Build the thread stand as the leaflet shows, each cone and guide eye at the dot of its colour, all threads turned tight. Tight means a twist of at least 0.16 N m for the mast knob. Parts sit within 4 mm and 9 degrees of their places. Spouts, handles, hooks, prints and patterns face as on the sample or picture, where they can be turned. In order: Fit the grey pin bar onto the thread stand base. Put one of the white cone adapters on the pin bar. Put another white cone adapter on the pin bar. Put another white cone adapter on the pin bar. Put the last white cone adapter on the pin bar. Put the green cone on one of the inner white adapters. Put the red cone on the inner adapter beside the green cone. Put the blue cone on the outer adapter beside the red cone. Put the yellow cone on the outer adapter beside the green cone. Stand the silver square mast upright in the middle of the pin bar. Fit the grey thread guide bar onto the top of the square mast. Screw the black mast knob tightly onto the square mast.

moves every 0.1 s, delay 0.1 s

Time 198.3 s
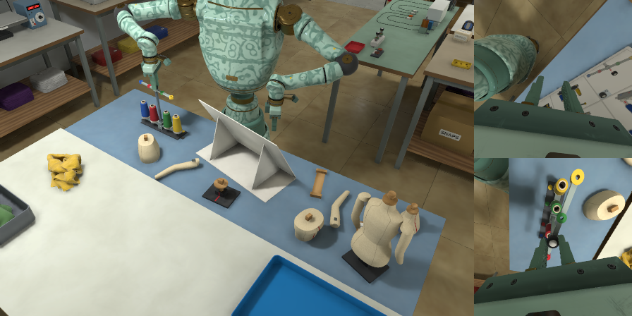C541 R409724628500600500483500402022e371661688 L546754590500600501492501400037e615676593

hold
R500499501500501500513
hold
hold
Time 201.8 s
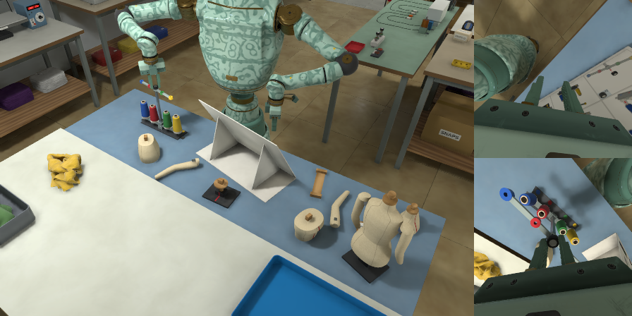C541 R409724628500600500595500531022e371664689 L546754590500600501492501400037e615676593

R500500500500492501500
R500500500
R500500500500499500500
hold
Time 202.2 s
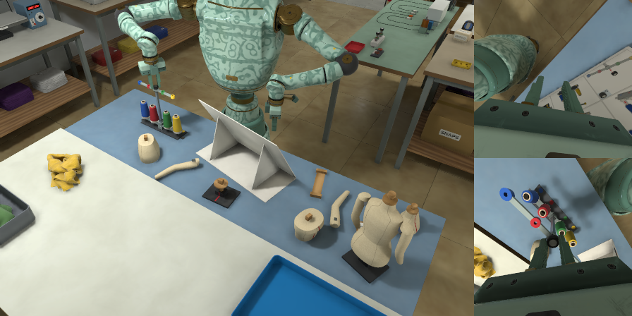C541 R409724628500600500591500541022e371664688 L546754590500600501492501400037e615676593

hold
R500500500500500500518
hold
hold
hold
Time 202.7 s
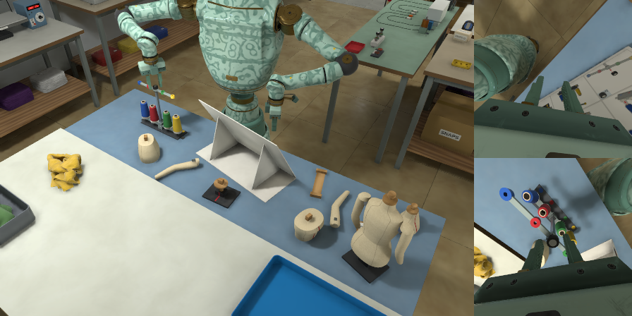C541 R409724628500600500591500542040e371664688 L546754590500600501492501400037e615676593

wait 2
R500488501499500500500 L500500500500500500540
R499477501498500500500 L500500500500500500540
R492473503497500499500 L500499501500500500540
R482477507495500497540 L500499501500500500533
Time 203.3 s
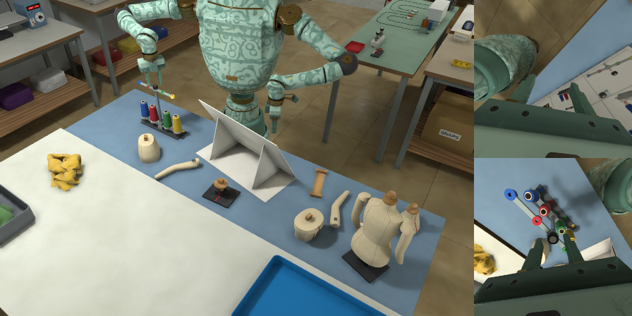C541 R408718628500600498591501542040e371660692 L546754590500600501492501400083e615677593

R468490512494500496540
R457503517494501497540
R453509519494501497530 L500500500
R455511521493500497500
